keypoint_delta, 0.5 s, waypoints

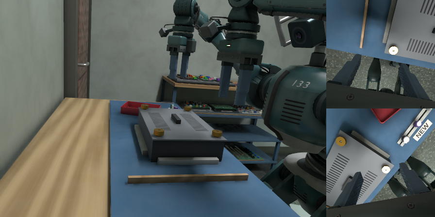R 59 81 813, 1 100 1, 50 -1 87, 68. L 161 89 530, 1 100 -1, -19 1 98, 70. Base. Camera 272, 2 24 97, 100 -10 0

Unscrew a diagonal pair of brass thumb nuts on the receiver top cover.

R469500485486499579514500423 L496501517517500470482500531 B500500500
